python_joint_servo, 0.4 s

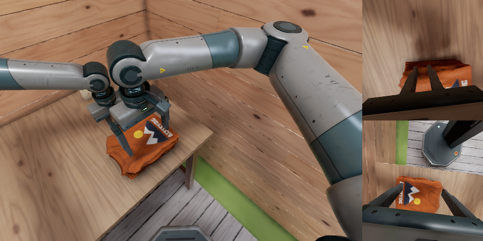R joints 90 3 -87 113 -89 93 -112, 422 96 997, 0 0 -100, -67 74 0, 128. L joints 94 45 -112 114 85 -71 -69, 545 240 878, 0 0 -100, 67 -74 0, 32. Torso joints 720. Base. Camera 132 0 1440, 63 -2 -78, -2 -100 0
right.servo_j([1.577, 0.060, -1.516, 1.977, -1.549, 1.623, -1.955])
right.gripper.move(0.128)
left.servo_j([1.649, 0.789, -1.957, 1.983, 1.478, -1.246, -1.207])
left.gripper.move(0.032)
torso.move(0.720)
base.move(0.000, 0.000, 0.000)

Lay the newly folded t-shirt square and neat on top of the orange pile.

left.servo_j([1.643, 0.784, -1.957, 2.000, 1.472, -1.245, -1.186])
